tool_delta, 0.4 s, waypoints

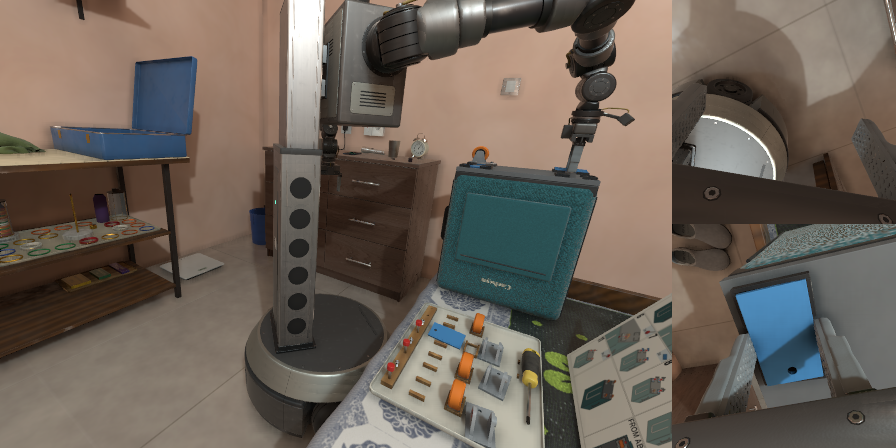R 688 57 893, 5 100 7, -53 9 -84, 45. L -27 286 1522, 0 100 -1, 95 0 32, 110. Base. Camera 959, 2 29 96, 100 -6 0

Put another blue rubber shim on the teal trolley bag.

R500499507490501500490 L500500500 B500500500
